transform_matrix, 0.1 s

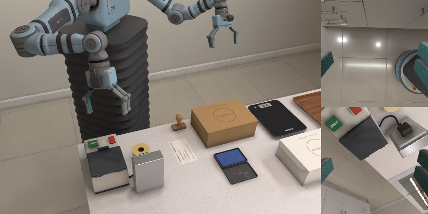R 360 -510 1139, 24 -23 -94, 96 21 19, 120. L 541 223 1085, 29 -30 -91, -68 -73 2, 120. Camera 851 -1136 1780, -34 71 -62, 90 44 0
right matrix: -0.154 0.959 0.238 0.360 0.950 0.211 -0.232 -0.510 -0.272 0.190 -0.943 1.139; gripper: 0.120
left matrix: 0.668 -0.684 0.292 0.541 -0.616 -0.729 -0.298 0.223 0.417 0.019 -0.909 1.085; gripper: 0.120

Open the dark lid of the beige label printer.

right matrix: -0.463 0.865 0.191 0.348 0.800 0.501 -0.331 -0.523 -0.382 -0.001 -0.924 1.082
left matrix: 0.669 -0.684 0.292 0.541 -0.616 -0.729 -0.297 0.224 0.416 0.019 -0.909 1.085
